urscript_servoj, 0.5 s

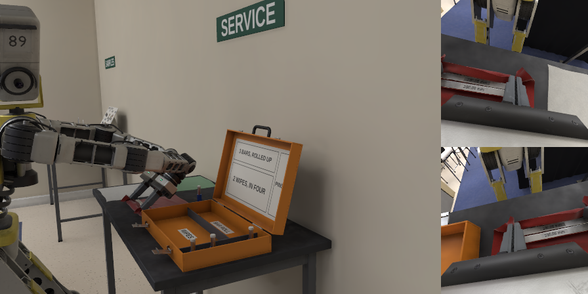R joints 76 0 -93 38 -64 115 -137, 408 -37 31, -76 0 -65, 0 100 0, 2. L joints 80 13 -102 52 -58 111 -139, 404 111 30, -76 0 -65, 0 100 0, 2. Torso joints 356. Base. Camera 64 -1391 450, 42 89 -16, 90 -43 -3
servoj([1.3208, -0.0072, -1.6307, 0.6646, -1.1193, 2.0035, -2.3926]) # right
rq_move(250) # right
servoj([1.3890, 0.2297, -1.7815, 0.9069, -1.0098, 1.9392, -2.4298]) # left
rq_move(250) # left
set_torso([0.356])
set_base([0.000, 0.000, 0.0000])

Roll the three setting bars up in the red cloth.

servoj([1.3389, -0.0305, -1.6392, 0.6131, -1.1493, 1.9920, -2.4300]) # right
rq_move(244) # right
servoj([1.4023, 0.2058, -1.7818, 0.8572, -1.0412, 1.9286, -2.4604]) # left
rq_move(243) # left
